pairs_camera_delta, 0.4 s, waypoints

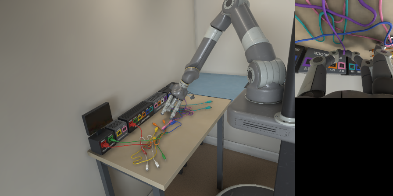R 136 62 1370, -45 78 43, -17 39 -90, 6, tips 0 -15 175, 30 102 174, 0 14 178, -30 100 175. Base. Camera 653, -13 -91 -40

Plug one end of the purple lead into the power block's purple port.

position x=-13 y=+20 z=-33 rotation rx=-3.2 ry=-12.7 rz=-5.0 grip=-6 thumb thumb_x=+0 thumb_y=+18 thumb_z=-8 index index_x=+0 index_y=+7 index_z=-4 middle middle_x=+0 middle_y=-29 middle_z=-15 ring ring_x=+0 ring_y=+0 ring_z=+0 | base forward=+0 left=+0 turn_left=+0.0
